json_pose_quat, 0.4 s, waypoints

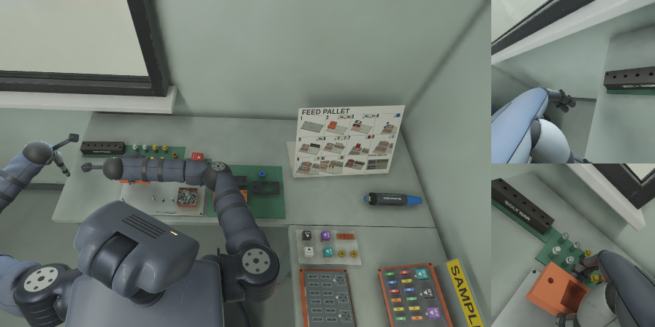R 535 157 92, -1 0 -100, 99 -11 -1, 50, tips 15 13 125, 24 78 125, 6 78 125, -10 43 56, -22 41 51. L 560 400 147, 0 0 -100, -83 -56 0, 86, tips 15 3 124, 24 -97 125, 7 -97 125, -10 -40 66, -22 -39 59. Camera -82 -153 1062, 54 -10 -84, -11 -99 5
{"right": {"position": [0.535, 0.157, 0.092], "rotation": [0.004, -0.743, -0.669, 0.001], "gripper": 0.050, "thumb": [0.015, 0.013, 0.125], "index": [0.024, 0.078, 0.125], "middle": [0.006, 0.078, 0.125], "ring": [-0.010, 0.043, 0.056], "little": [-0.022, 0.041, 0.051]}, "left": {"position": [0.560, 0.400, 0.147], "rotation": [0.000, 0.884, -0.468, -0.002], "gripper": 0.086, "thumb": [0.015, 0.003, 0.124], "index": [0.024, -0.097, 0.125], "middle": [0.007, -0.097, 0.125], "ring": [-0.010, -0.040, 0.066], "little": [-0.022, -0.039, 0.059]}}

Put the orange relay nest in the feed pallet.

{"right": {"position": [0.534, 0.156, 0.080], "rotation": [0.003, -0.743, -0.669, 0.005], "gripper": 0.035, "thumb": [0.018, 0.045, 0.117], "index": [0.022, 0.061, 0.122], "middle": [0.006, 0.062, 0.121], "ring": [-0.010, 0.044, 0.056], "little": [-0.021, 0.041, 0.051]}, "left": {"position": [0.559, 0.400, 0.148], "index": [0.024, -0.098, 0.125], "middle": [0.007, -0.098, 0.125], "little": [-0.021, -0.039, 0.059]}}
